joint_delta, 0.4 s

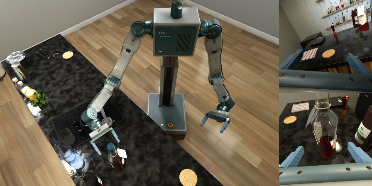R joints 40 27 70 67 -70 130, 795 -380 146, 66 56 -50, 65 -76 0, 110. L joints 10 15 108 64 -41 112, 660 204 155, 82 -56 -5, -53 -73 -44, 110. Torso joints 889. Camera 1189 -121 1168, -60 -9 -79, -6 100 -6

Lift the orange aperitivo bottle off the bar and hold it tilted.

R500500500500500500500 L598327325550436423500
